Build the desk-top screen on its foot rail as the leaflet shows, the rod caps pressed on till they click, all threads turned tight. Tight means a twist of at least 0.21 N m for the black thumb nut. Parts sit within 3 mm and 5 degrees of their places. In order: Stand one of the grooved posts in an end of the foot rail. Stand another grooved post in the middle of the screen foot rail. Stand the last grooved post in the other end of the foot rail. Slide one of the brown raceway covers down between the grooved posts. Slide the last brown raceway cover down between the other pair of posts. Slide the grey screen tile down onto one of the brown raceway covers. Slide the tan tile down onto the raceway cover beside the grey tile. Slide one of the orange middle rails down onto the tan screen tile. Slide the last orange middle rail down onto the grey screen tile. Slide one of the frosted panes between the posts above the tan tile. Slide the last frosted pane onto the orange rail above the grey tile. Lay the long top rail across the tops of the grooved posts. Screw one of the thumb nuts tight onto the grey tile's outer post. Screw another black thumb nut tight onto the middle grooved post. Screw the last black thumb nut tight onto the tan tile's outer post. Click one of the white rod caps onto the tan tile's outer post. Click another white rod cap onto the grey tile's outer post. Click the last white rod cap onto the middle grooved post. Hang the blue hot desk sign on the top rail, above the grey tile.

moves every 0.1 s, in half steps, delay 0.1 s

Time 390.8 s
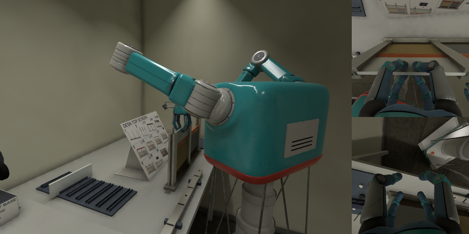C511 R573580523500600500424500435049t500469623i532500623m500531623r469500623e615468526 L503555468503600498457503590019t500516622i516500622m500484622r484500621e450480423

Lt500503501i503500501m500497501r498500501
Lt500503501i503500501m500497501r497500501
Lt500503501m500497501
Lr498500501
Lr498500501
Lt500501500i501500500
hold
L501488498t500506500i506500500m500494500r495500500
L501468498r495500500
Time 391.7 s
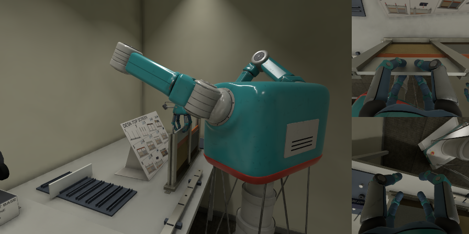C511 R573580523500600500424500435049t500469623i532500623m500531623r469500623e615468526 L503555468503600498457503590027t500521623i520500623m500480623r479500623e450480423

L491454495
L465454489
L437464481501500503500
L416480476
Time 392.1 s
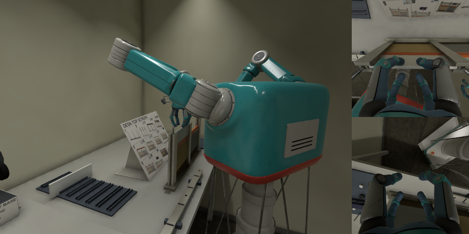C511 R573580524500600500424500435049t500469623i532500623m500531623r469500623e615468526 L498547467503600498457503590038t500526623i526500623m500474623r475500623e447478414

L407490473500502500500
L402494473500502500500
L403494471
L403494471501500503500e492510430
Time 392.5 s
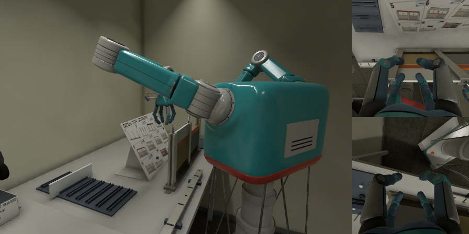C511 R573580523500600500424500435049t500469623i532500623m500531623r469500623e615468526 L480545462502600499458502591038t500526623i526500623m500474623r475500623e443481400

L405492472e496508435
L404492474e497512442
L402494473e499512451
L402494473501502503500
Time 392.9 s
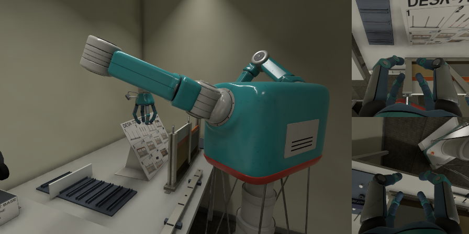C511 R573580523500600500424500435049t500469623i532500623m500531623r469500623e616468526 L458544456502600499458501591038t500526623i526500623m500474623r475500623e441483386

L405500472
L407514473
L410530472
L416544476
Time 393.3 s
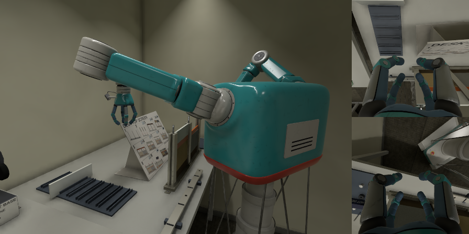C511 R573580523500600500424500435049t500469623i532500623m500531623r469500623e616468526 L437545450501600500459501591038t500526623i526500623m500474623r475500623e441486378

L424556479
L427562478501502503500
L427564478
L427564478
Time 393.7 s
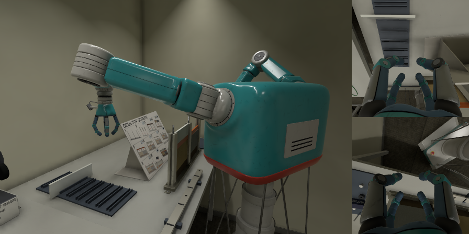C511 R573580523500600500424500435049t500469623i532500623m500531623r469500623e616468526 L419557445500600499459501591038t500526623i526500623m500474623r475500623e440491377

L429564479e491518523
L429564479502500501500
L430560482
L435558480
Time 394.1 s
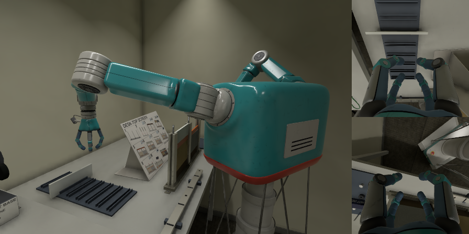C511 R573580523500600500424500435049t500469623i532500623m500531623r469500623e616468526 L402572440500600500460500592038t500526623i526500623m500474623r475500623e438496382

L445550484
L457538486
L468526488
L477518491
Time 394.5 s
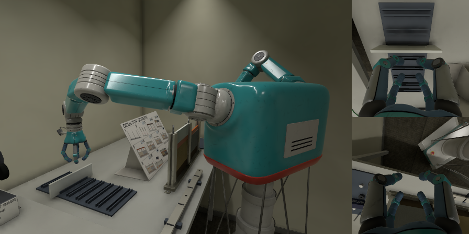C511 R573580523500600500424500435049t500469623i532500623m500531623r469500623e616468526 L389584436500600500460500592038t500526623i526500623m500474623r475500623e436504389

L484512495501502503500
L492504498
L499498497500500500500
L501498498
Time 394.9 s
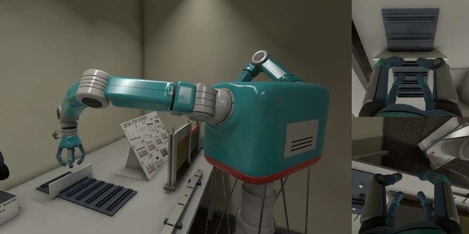C511 R573580523500600500424500435049t500469623i532500623m500531623r469500623e616468526 L386587436499600500461499592038t500526623i526500623m500474623r475500623e436506390

hold
hold
hold
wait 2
L501516498
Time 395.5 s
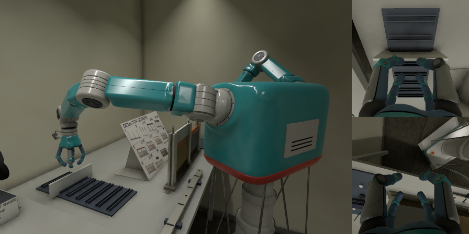C511 R573580523500600500424500435049t500469623i532500623m500531623r469500623e616468526 L386587436499600500460500592038t500526623i526500623m500474623r475500623e436506390

L503536499
L503542499
L500538500
L500530500500500500500
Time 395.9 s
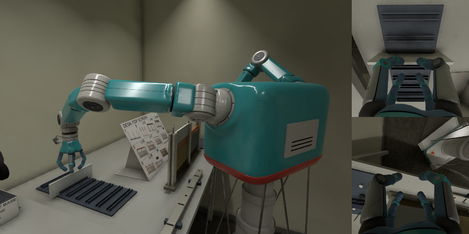C511 R573580523500600500424500435049t500469623i532500623m500531623r469500623e616468526 L386594436500600500460500592038t500526623i526500623m500474623r475500623e435510392

L501524498
L501516498
L501510498
L501504498
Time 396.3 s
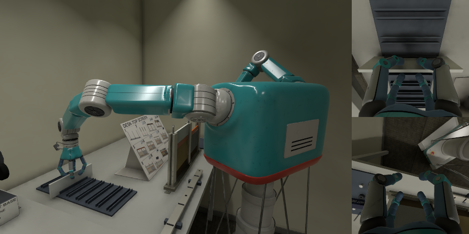C511 R573580523500600500424500435049t500469623i532500623m500531623r469500623e616468526 L386600436500600500460500592038t500526623i526500623m500474623r475500623e435514394

hold
hold
hold
Lt500492500i492500500m500508500r508500500
Lt500488500i488500500m500511500r512500500
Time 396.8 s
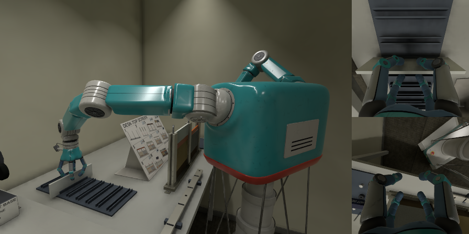C511 R573580523500600500424500435049t500469623i532500623m500531623r469500623e616468526 L386601436500600500460500592036t500525623i525500623m500475623r476500623e435514394

Lt500488500i488500500m500511500
Lt500497499i495500498m500504498r505500498
Lt500492496i487500494m500513494r514500494
Lt500498499i497500499m500502499r503500499
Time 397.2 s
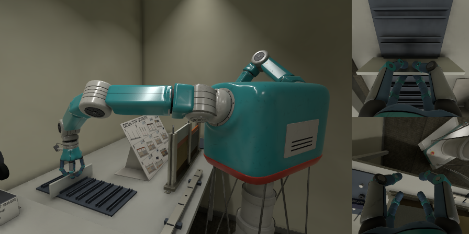C511 R573580523500600500424500435049t500469623i532500623m500531623r469500623e616468526 L386601436500600500460500592017t500515623i515500622m500485622r486500622e435514394

Lt500491497i488500495m500511496r512500495
Lt500486493i480500488m500518490r520500488
Lt500483489i475500483m500523485r524500483
Lt500484490i477500484r523500484
Lt500485491m500520487r522500485
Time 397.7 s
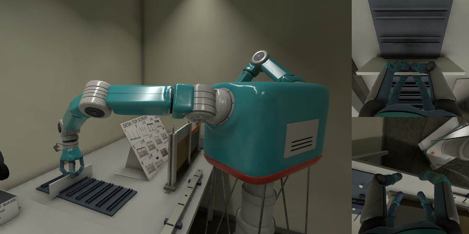C511 R573580523500600500424500435049t500469623i532500623m500531623r469500623e616468526 L386601436499600500460500592009t500511622i512500622m500489621r489500621e435514394

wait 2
L502484501
L503468502
L510454503
L517446507
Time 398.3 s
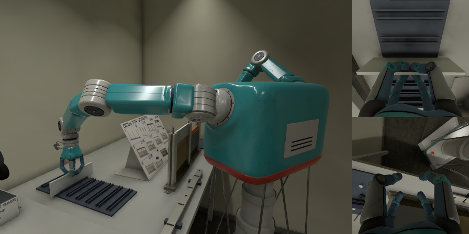C511 R573580524500600500424500435049t500469623i532500623m500531623r469500623e616468526 L386598436500600500460500592009t500511622i512500622m500489621r489500621e435512393

L528430516
L536414521
L541406524500498500500
L543406525e508452486
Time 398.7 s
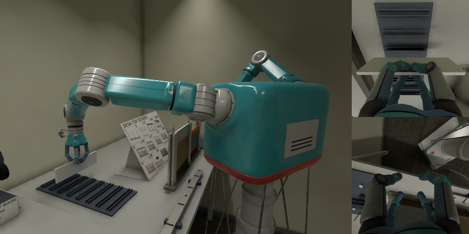C511 R573580524500600500424500435049t500469623i532500623m500531623r469500623e616468526 L392583439499600500460500592009t500511622i512500622m500489621r489500621e436503388

L542406527e512452488
L542404527
L543404525
L543404525
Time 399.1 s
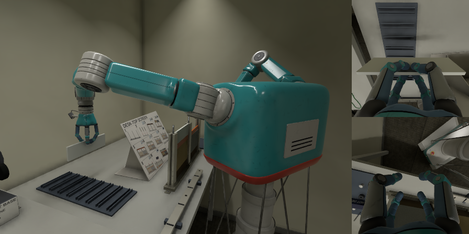C511 R573580524500600500424500435049t500469623i532500623m500531623r469500623e616468526 L401563446499600500460500591009t500511622i512500622m500489621r489500621e438493385

L545406526
L548408528
L559420535
L568436542
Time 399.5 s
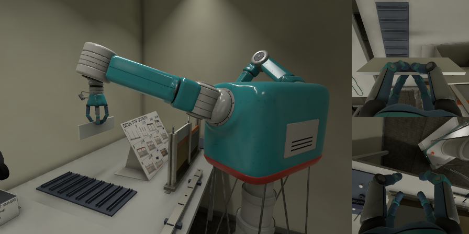C511 R573580523500600500424500435049t500469623i532500623m500531623r469500623e616468526 L411543452499600500459500591009t500511622i512500622m500489621r489500621e440487385

L580458550
L587478554e506480536
L589490555499498497500e508480542
L589490555
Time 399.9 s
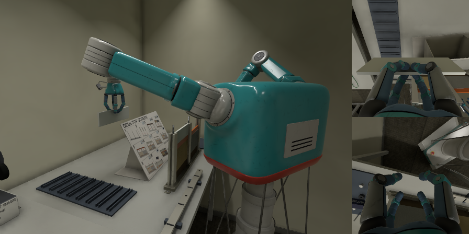C511 R573580523500600500424500435049t500469623i532500623m500531623r469500623e616468526 L428534462500600500460500591009t500511622i512500622m500489621r489500621e441483391

L590490553
L590492553
L591492554
L590490556502498501500
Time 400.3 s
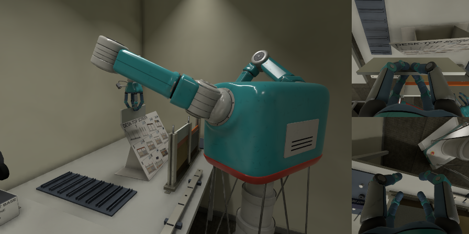C511 R573580523500600500424500435049t500469623i532500623m500531623r469500623e615468526 L447533475500600500459501591009t500511622i512500622m500489621r489500621e443480403

L589490555e528482567
L590490553
L590490553
L589490555
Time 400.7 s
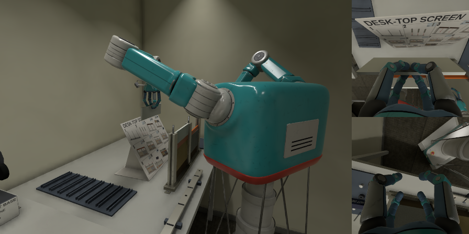C511 R573580524500600500424500435049t500469623i532500623m500531623r469500623e616468526 L467531487500600500458500591009t500511622i512500622m500489621r489500621e449476417

L589492555
L591492554
L590490553500498500500
L590490553e564492565
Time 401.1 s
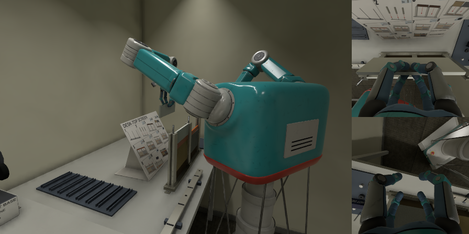C511 R573580524500600500424500435049t500469623i532500623m500531623r469500623e616468526 L487530500500600500458500591009t500511622i512500622m500489621r489500621e459475433

L590490553e569494564
L590490553e573502562
L589492555e578506557
L583496552
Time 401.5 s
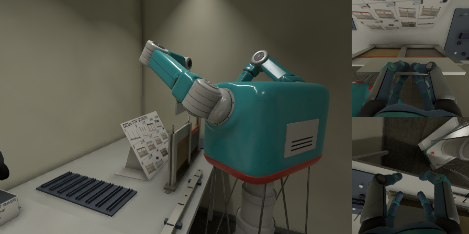C511 R573580524500600500424500435049t500469623i532500623m500531623r469500623e615468526 L506528512500600499457500590009t500511622i512500622m500489621r489500621e474474448

L567506540
L546518525
L523526512
L511526504
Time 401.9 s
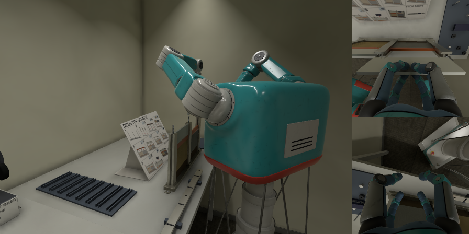C511 R573580524500600500424500435049t500469623i532500623m500531623r469500623e616468526 L521531521500600499457500590009t500511622i512500622m500489621r489500621e488477457

L504522500501500498500
L501516498
L499506497
hold
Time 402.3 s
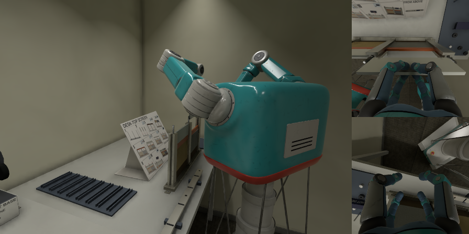C511 R573580524500600500424500435049t500469623i532500623m500531623r469500623e616468526 L523536522501600500457500590009t500511622i512500622m500489621r489500621e488480458

L501496498
hold
hold
hold
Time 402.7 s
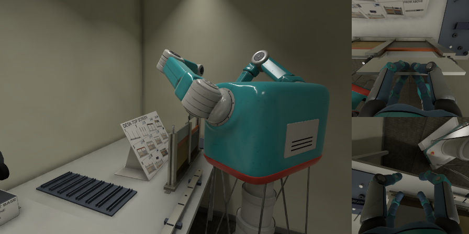C511 R573580523500600500424500435049t500469623i532500623m500531623r469500623e616468526 L522537522501600500457500590009t500511622i512500622m500489621r489500621e488480458

hold
hold
L501498498
L501504498498500499500
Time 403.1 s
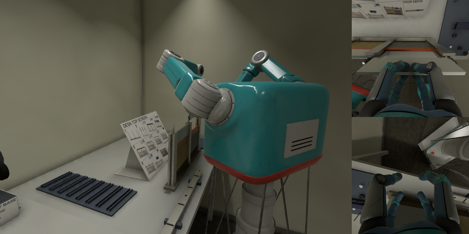C511 R573580524500600500424500435049t500469623i532500623m500531623r469500623e616468526 L522537522501600500457500590009t500511622i512500622m500489621r489500621e488480458

L502508497t500486492m501520487
L504508498498502499500
L501506498
L501506498
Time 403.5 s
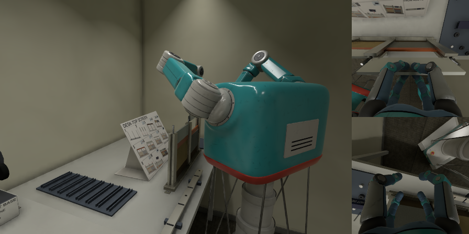C511 R573580524500600500424500435049t500469623i532500623m500531623r469500623e616468526 L523539522501600499457502590009t500511622i512500622m500489621r489500621e488481459

L501506498t500487492m501519488r521499487
L501506498
L501506498i478499485m501519488r520499487
L501508498m501518489r520499487
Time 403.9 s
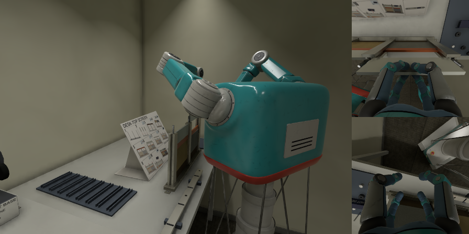C511 R573580524500600500424500435049t500469623i532500623m500531623r469500623e616468526 L523541522502600498458502591009t500511622i512500622m500489621r489500622e487482459

Lm501518489r520499487
L501500498i479499486m501518489
Lt500488493i479499486m501518489r519499487
Li479499486m501518489r519499487
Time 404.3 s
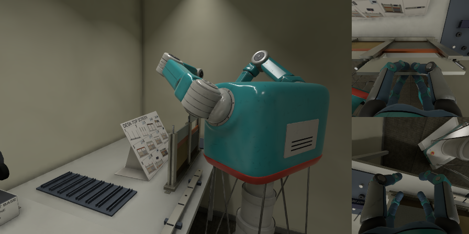C511 R573580524500600500424500435049t500469623i532500623m500531623r469500623e616468526 L523542522502600499458502591009t500511622i512500622m500489621r489500622e487483460

Li479499486m501518490
L501504498i479499486m501518489r519499488
L501518498i479499486m501518489r519499488
L502532497i479499486m501517489r519499488
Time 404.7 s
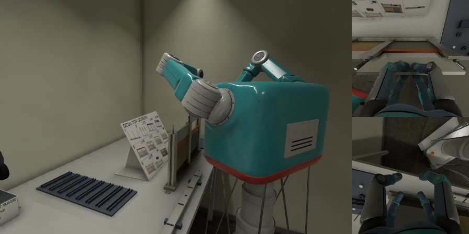C511 R573580523500600500424500435049t500469623i532500623m500531623r469500623e616468526 L523544522501600499458502591009t500511622i512500622m500489621r489500622e487484460

L502538497i479499486m501517489r519499488
L501534498i479499486m501517489r519499488
L501526498500500500500i479499486m502517489r519499488
L502516497i479499486m502517489r519499488
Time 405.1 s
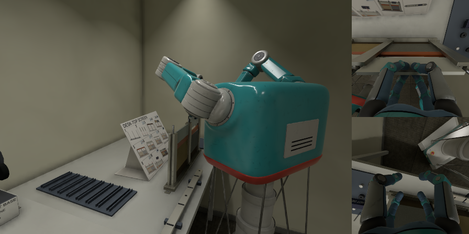C511 R573580524500600500424500435049t500469623i532500623m500531623r469500623e616468526 L523551522501600499458502591009t500511622i512500622m500489621r489500622e486487461

Li479499486m502517490r519499488
Li479499486m502517490r519499488
Li479499486m502517490r519499488
Li480499487m502517490
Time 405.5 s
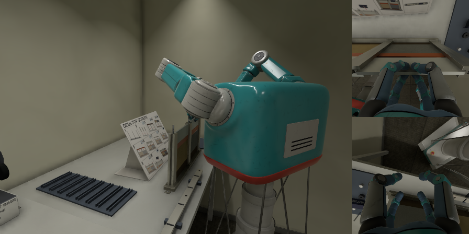C511 R573580524500600500424500435049t500469623i532500623m500531623r469500623e616468526 L523554522501600498458502591009t500511622i512500622m500489621r489500622e486489461

L501498498i480499487m502517490r518499488
L501502498i479499486m502517490r518499488
L501504498i479499486m502517490r518499488
L501506498i479499486m502517489r518499488
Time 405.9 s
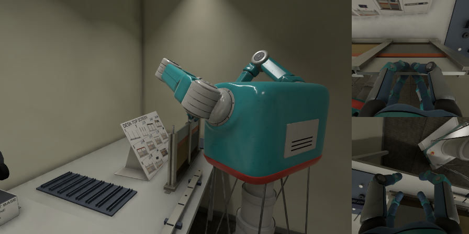C511 R573580524500600500424500435049t500469623i532500623m500531623r469500623e616468526 L523554522501600498458502591009t500511622i512500622m500489621r489500622e486489461

L501506498i479499486m502517489r518499488
L501506498m502517489r518499488
L501496498i479499486m502517489r519499488
Li479499486m502517489r519499488
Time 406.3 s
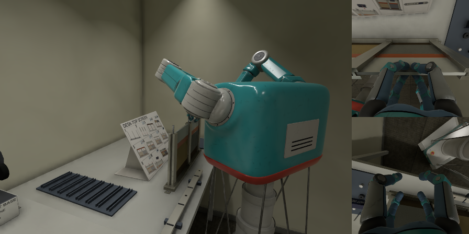C511 R573580523500600500424500435049t500469623i532500623m500531623r469500623e616468526 L523555522501600499458502591009t500511622i512500621m500489621r489500621e486489461

Li479499486m502517489r519499488
Li479499486m502517489r519499488
Li479499486m502517489r519499488
Li479499486m502517489r519499488
Lt500494497i489500494m501509495r510500495
Lt500499500i499500500m500501500r501500500
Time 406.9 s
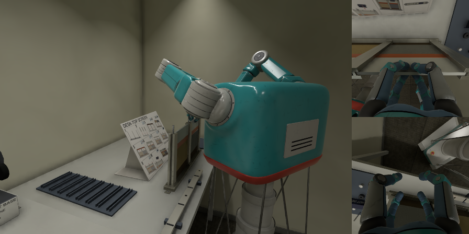C511 R573580524500600500424500435049t500469623i532500623m500531623r469500623e616468526 L523555522501600498458502591009t500511622i512500622m500489621r489500621e486489461

Lt500501500i502500500m500499500r499500500
L501498498t500503500i503500500m500497500r498500500
Lt500503499i503500499m500497499r497500499
Lt500505500i505500500m500494500r494500500
Lt500506501i506500501m500493502r493500501
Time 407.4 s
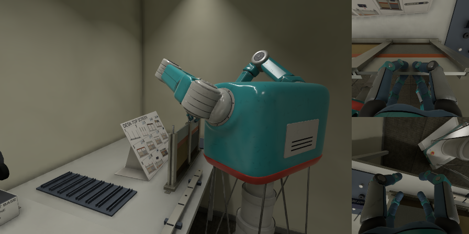C511 R573580524500600500424500435049t500469623i532500623m500531623r469500623e616468526 L523555522501600498458502591016t500515622i515500622m500485621r486500622e486489461

Lm500495502
hold
hold
L501472498t500504500i505500500m500495500r495500500
L497448498t500511500i512500500m500488500r489500500
